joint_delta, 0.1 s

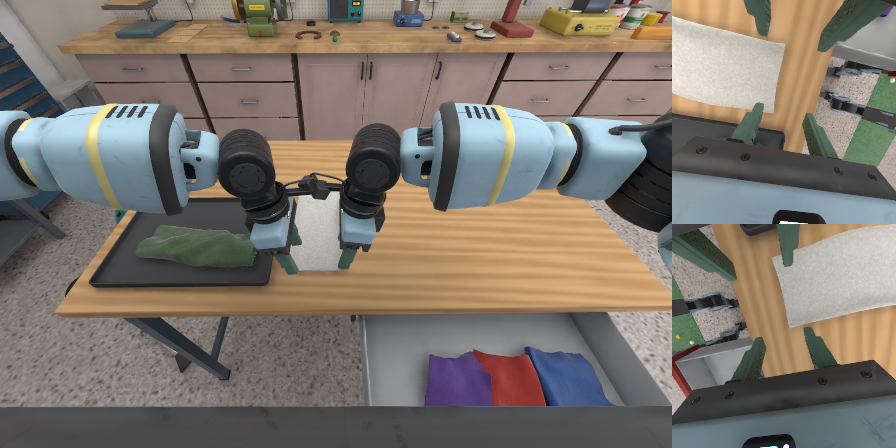R joints 116 21 -100 100 94 -72 -12, 460 -16 954, 0 17 -99, 100 0 0, 54. L joints 121 31 -107 108 98 -66 -16, 452 81 950, -1 -18 -98, -100 1 1, 56. Torso joints 448. Base. Head 0 49. Camera 168 0 1359, 66 0 -75, 0 -100 0

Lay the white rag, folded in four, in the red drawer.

R485474514400519493425500 L488487506415525498424500 T501 B500500500
